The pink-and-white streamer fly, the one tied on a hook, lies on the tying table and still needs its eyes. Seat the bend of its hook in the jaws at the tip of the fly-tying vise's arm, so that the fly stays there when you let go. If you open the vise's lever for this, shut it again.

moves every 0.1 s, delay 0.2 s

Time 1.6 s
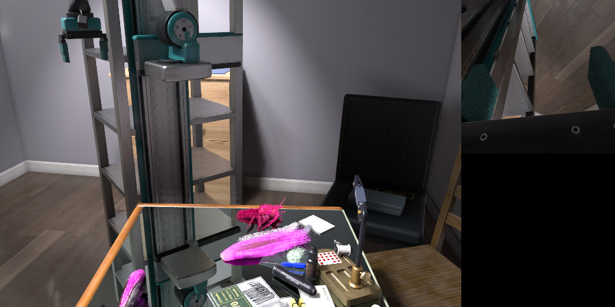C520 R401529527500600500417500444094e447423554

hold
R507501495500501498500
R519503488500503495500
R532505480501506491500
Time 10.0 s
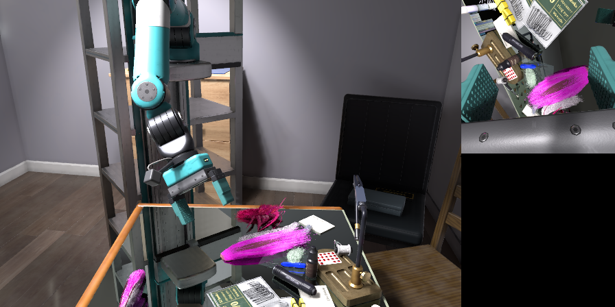C520 R487596422538584462415549522094e460486478

R458521496507497518500
R460524496506497518500
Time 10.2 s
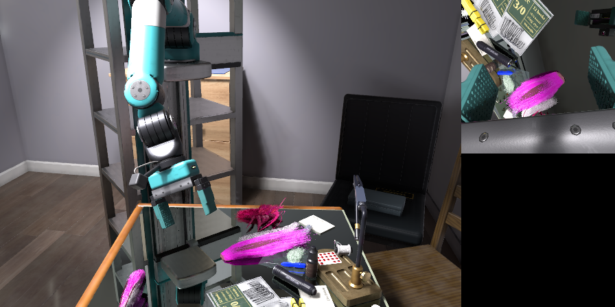C520 R478600421528590467410536523094e459488477

R463527497506498518500
R468528498507498518500
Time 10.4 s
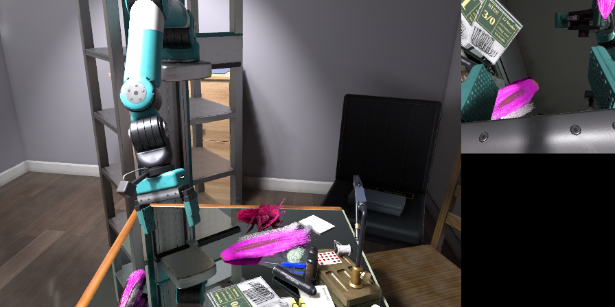C520 R467606420514595473404520522094e458492477

R474528498506497517500
R482525499504498511500
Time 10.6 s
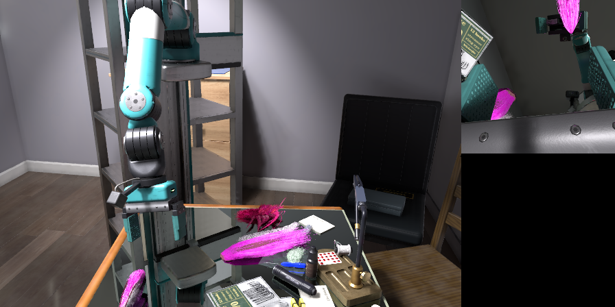C520 R460612420502597478402507521094e459497476

R490518499
R495510499
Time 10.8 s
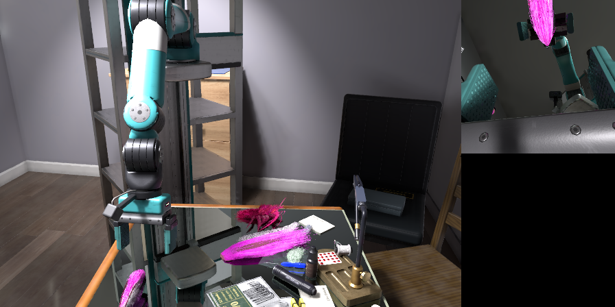C520 R458616420497598480402501519094e460503475

hold
R500500500
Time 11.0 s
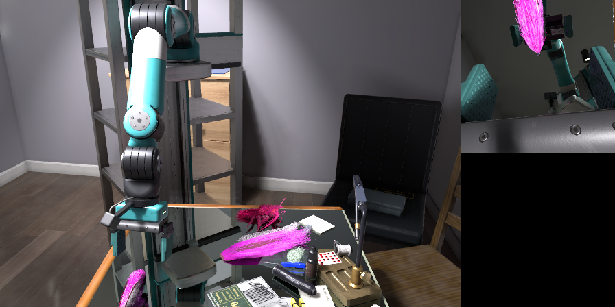C520 R456618420496598480402500520094e460506475

hold
R500501499500500500462
R499510493
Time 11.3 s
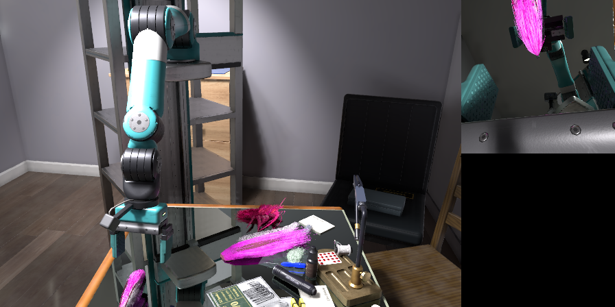C520 R456619420496598480402500520094e460506475

R498521486
R498526485500501500500
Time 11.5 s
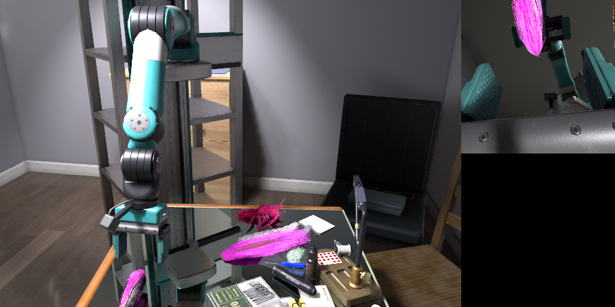C520 R456621418496598480402500520056e460508475

R498525488
R499520492
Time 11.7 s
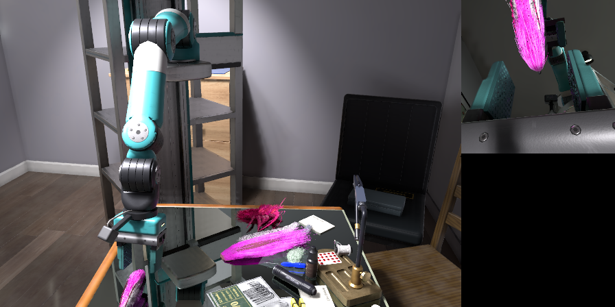C520 R456626415496598480402500520056e459517475

R499513496
R500505498
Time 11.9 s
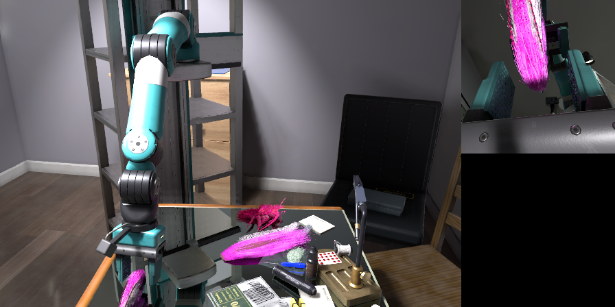C520 R455631413496598480402500520056e459524476

R500502500
hold
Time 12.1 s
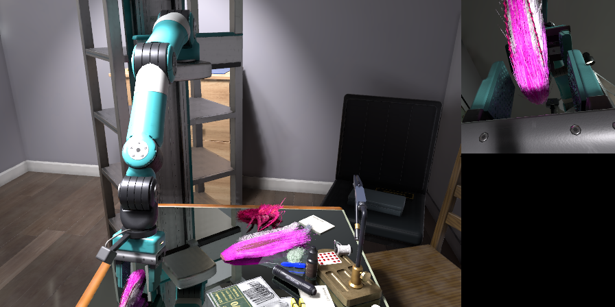C520 R455632413496598480402500520056e459526477

hold
R500499500500500500460
R500499500500500500460
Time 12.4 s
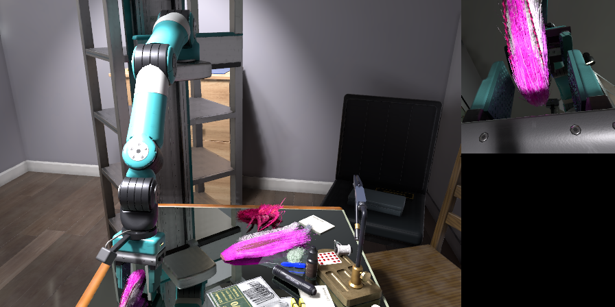C520 R455632413496598480402500520056e459526477

R500500500500500500460
R500500500500500500476
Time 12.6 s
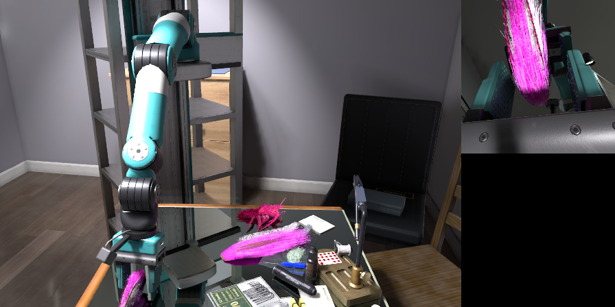C520 R455632413496598480402500520035e459526477

hold
hold
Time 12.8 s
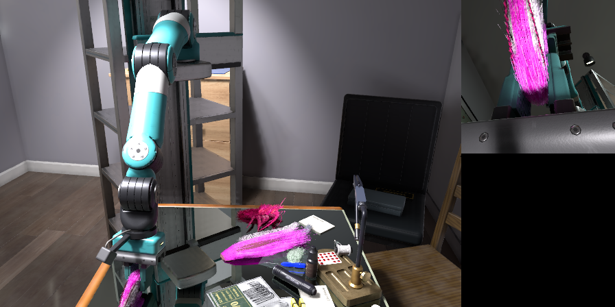C520 R455632413496598480402500520018e459526477

R501494500
R502482500
R507467502
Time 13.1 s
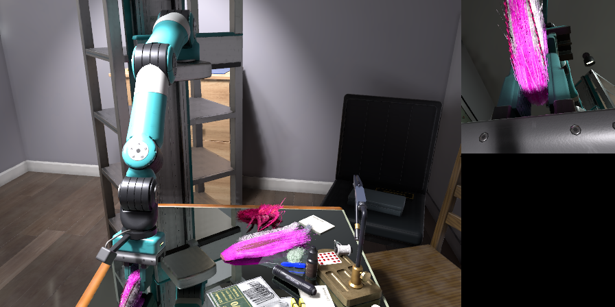C520 R455632413496598480402500520018e459525476

R514456505
R522451508
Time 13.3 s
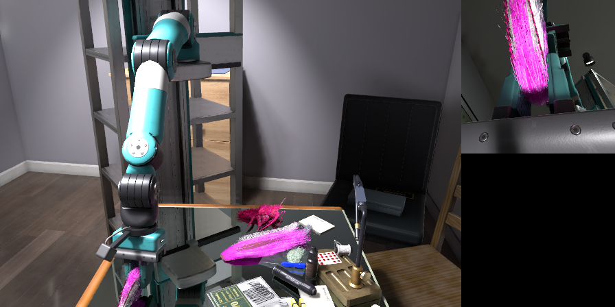C520 R456627413496598480402500520018e460518475

R530452511
R536456514
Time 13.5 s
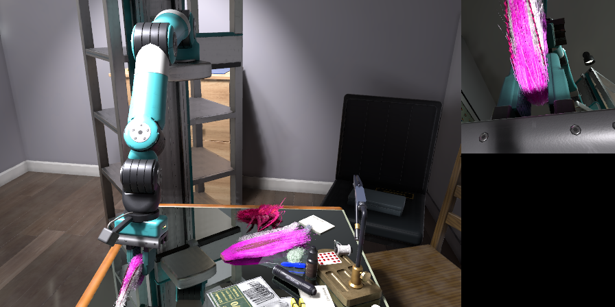C520 R459617414496598479402500520018e463506475

R540461515
R543465516
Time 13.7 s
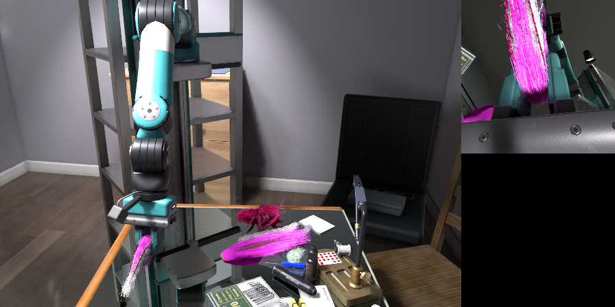C520 R466607417496598480402500520018e468495476

R545468516
R546471517
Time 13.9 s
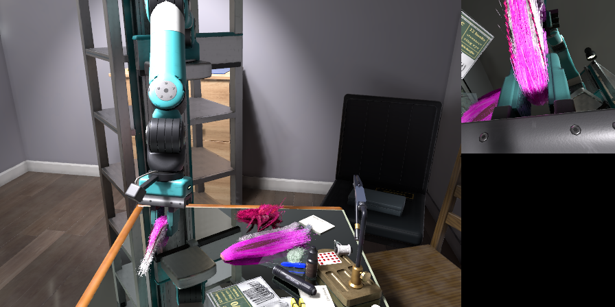C520 R477597421496598480402500520018e473487479

R549473518
R550476518
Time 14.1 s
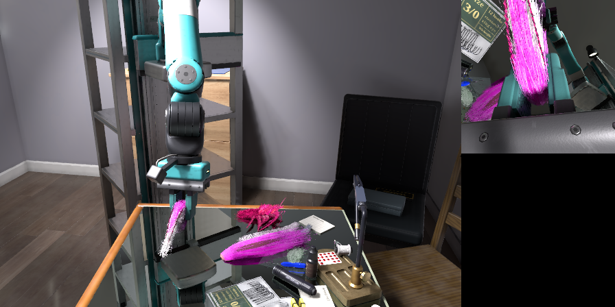C520 R484593423496598480402500520018e479481482

R549479517
R550480518
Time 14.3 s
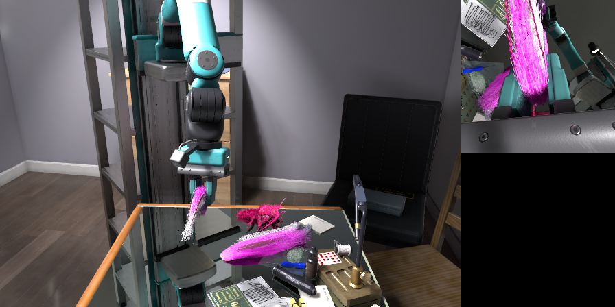C520 R494587427496598480402500520018e486476485

R551481519
R552483519
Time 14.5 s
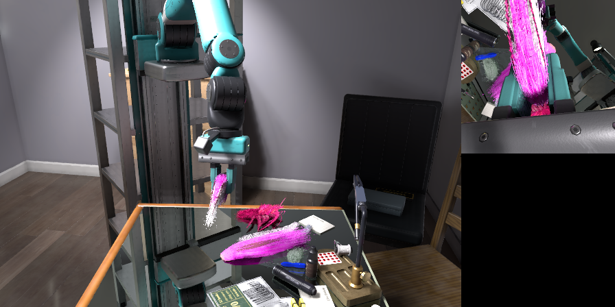C520 R507582432496598480402500520018e492473489

R552485518500499500500
R551487519
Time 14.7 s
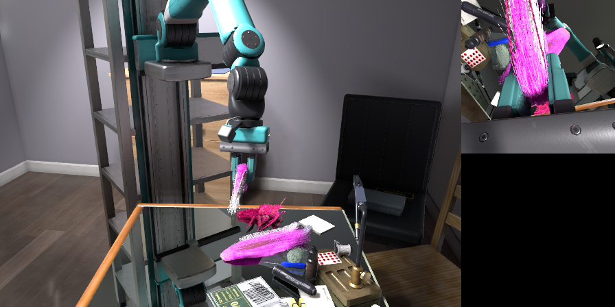C520 R515579435496598480402500521018e499471493

R552488519
R554489519
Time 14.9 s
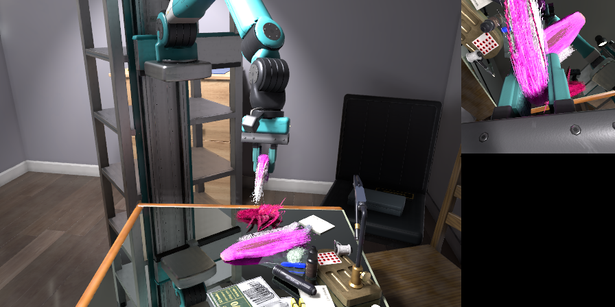C520 R529575440496598480402500520018e504470497

R554492519
R554493520
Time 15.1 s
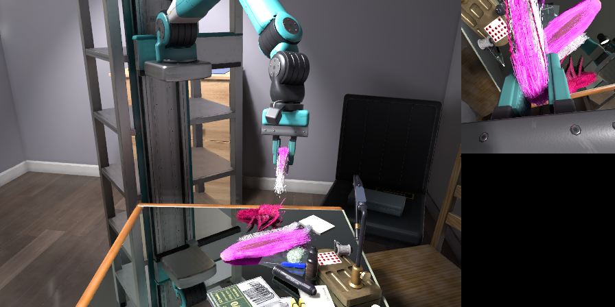C520 R537573443496598480402500520018e510470501

R553495519
R552497519
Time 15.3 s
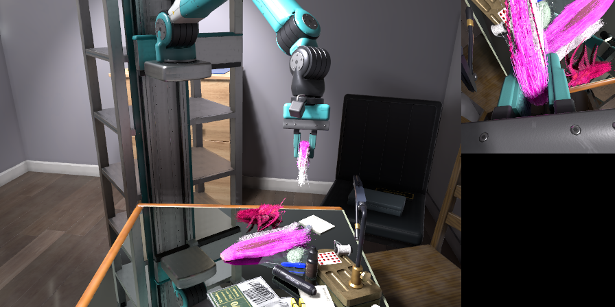C520 R549572447496598480402500520018e516472504

R548500518
R540501515
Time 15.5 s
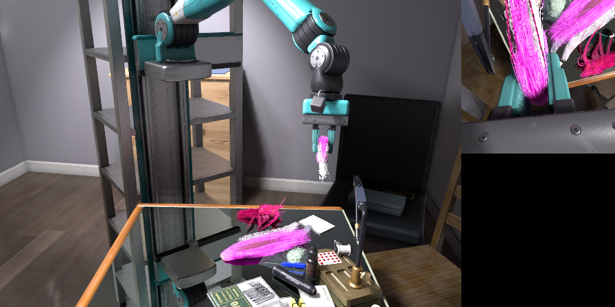C520 R562571452496598480402500520018e521476508

R530502511
R518502506
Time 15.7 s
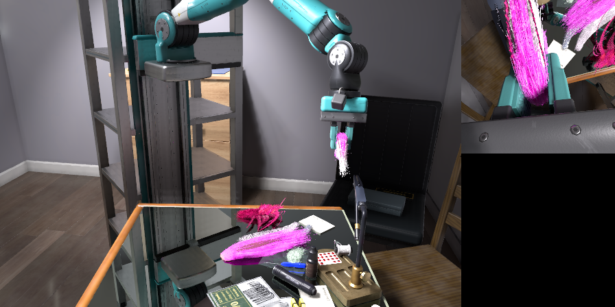C520 R571571456496598480402500520018e526480511

R508501503
hold
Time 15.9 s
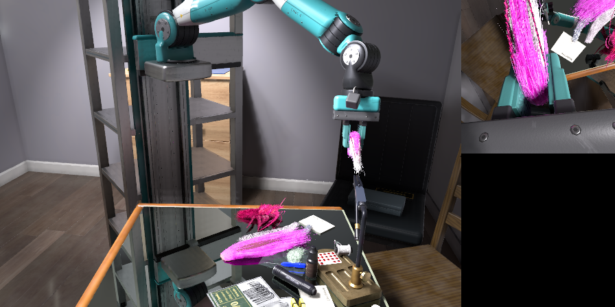C520 R576571457496598480402500520018e528483512

hold
hold
